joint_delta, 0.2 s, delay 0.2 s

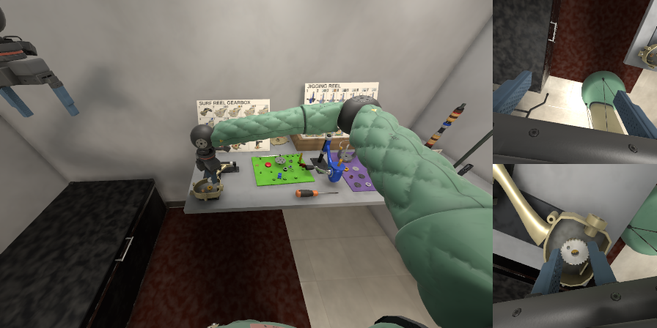R joints 89 19 -100 106 -94 80 -40, 646 111 900, 0 0 -100, -79 -61 0, 35. L joints 128 76 -107 113 106 -105 38, 603 499 1233, 0 0 -100, 0 -100 0, 110. Torso joints 658. Base. Head -4 41. Camera 128 -2 1427, 75 -5 -66, -7 -100 0

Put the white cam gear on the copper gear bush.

R478453487473483484327490 L500499500500500500501500 B500500500
